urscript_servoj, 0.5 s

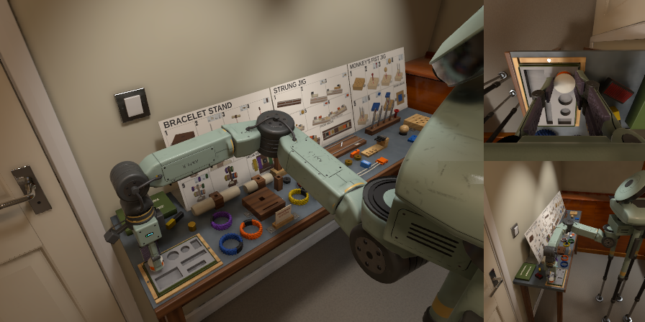R joints 22 103 -91 97 -77 87 -2, 693 243 862, 0 0 -100, 97 -24 -1, 36. Torso joints 617. Base. Camera 162 450 1474, 58 -61 -54, -74 -66 -5
servoj([0.3762, 1.7982, -1.5896, 1.6852, -1.3417, 1.5233, -0.0294])
rq_move(178)
set_torso([0.617])
set_base([0.000, 0.000, 0.0000])

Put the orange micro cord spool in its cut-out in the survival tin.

servoj([0.3760, 1.7907, -1.5985, 1.6885, -1.3504, 1.5152, -0.0275])
rq_move(146)
